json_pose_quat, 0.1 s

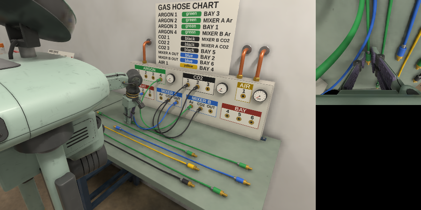R 637 224 23, 2 23 -97, -100 6 0, 15. Base. Camera -8 -458 519, 73 55 -41, 60 -80 -1
{"arm": {"position": [0.637, 0.224, 0.023], "rotation": [0.085, -0.680, 0.724, 0.079], "gripper": 0.015}, "base": [0.000, 0.000, 0.000]}

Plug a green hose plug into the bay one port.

{"arm": {"position": [0.636, 0.254, 0.056], "rotation": [0.088, -0.649, 0.752, 0.074], "gripper": 0.000}}
